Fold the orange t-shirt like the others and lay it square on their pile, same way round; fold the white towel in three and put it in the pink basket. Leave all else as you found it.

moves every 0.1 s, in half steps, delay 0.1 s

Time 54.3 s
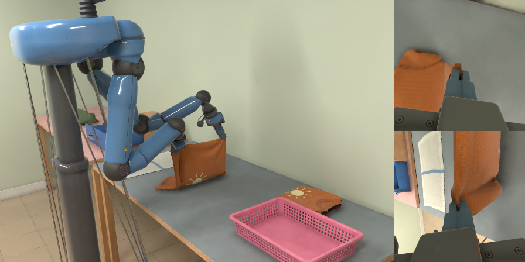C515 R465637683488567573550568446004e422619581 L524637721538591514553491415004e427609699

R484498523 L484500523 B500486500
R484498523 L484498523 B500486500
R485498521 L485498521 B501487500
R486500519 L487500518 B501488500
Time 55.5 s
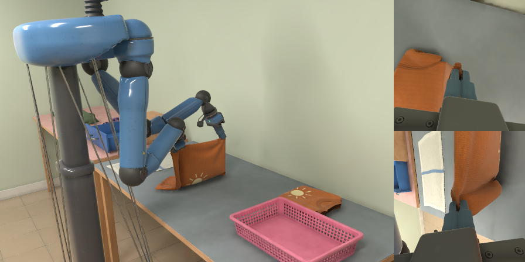C515 R465637683488567573550568446004e436621572 L524637721538591514553491415004e430611692

R496500507498502499500 L496500507 B501497500
L497500505 B500498500
R498498503
hold
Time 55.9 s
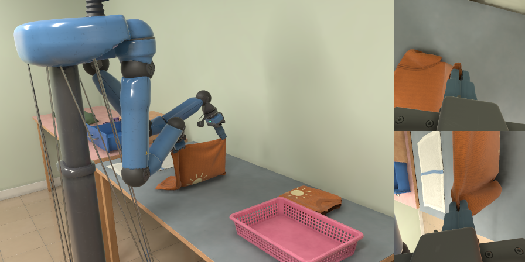C515 R465637683489567573550567445004e438621571 L524637721538591514553491415004e430611691

L498498499
hold
R500500500
hold
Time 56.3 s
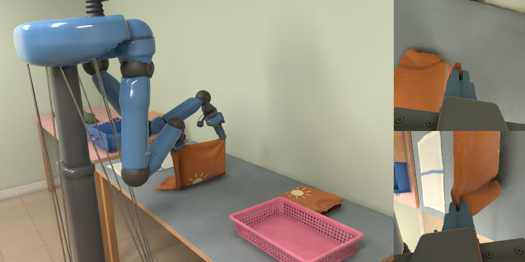C515 R465637683489567573550567445004e438621571 L524637721538591514553491415004e430611691

hold
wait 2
R500498500
R500498500 L500498500
Re502514504 Le504510500
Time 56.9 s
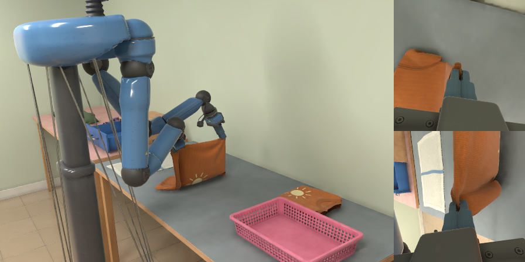C515 R465637683489567573550567445004e438621571 L524637721538591514553491415004e430611691

Re503524507 Le508518502
Re505530510 Le510522504
Re506532513 Le511524505
R500498500e508538514 Le514526504
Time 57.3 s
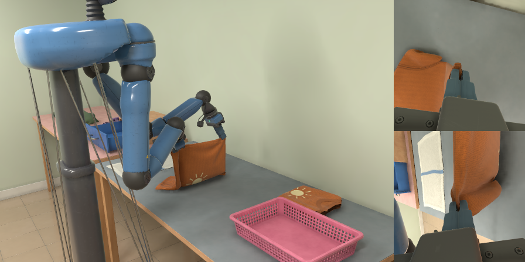C515 R465637683489567573550567445004e439627573 L524637721538591514553491415004e432616691

Re508542517 L500496500e516528505
Re511544521 Le516530505
Re511544523 Le516530505
Re511544523 Le517528506
